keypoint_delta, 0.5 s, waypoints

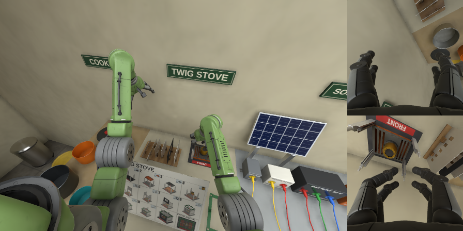R 154 634 470, -4 93 36, -99 1 -14, 29, tips 18 -22 146, 18 23 146, -18 23 146, -18 -23 146. L -181 383 565, 1 89 45, -75 30 -58, 126, tips 18 74 147, 18 -74 147, -18 -74 147, -18 74 147. Base. Camera 813, 0 67 74, 100 0 0

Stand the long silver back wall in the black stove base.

R402476494494505482529501506t500506500i500491499m500492499r500509499 L500500500 B500500500
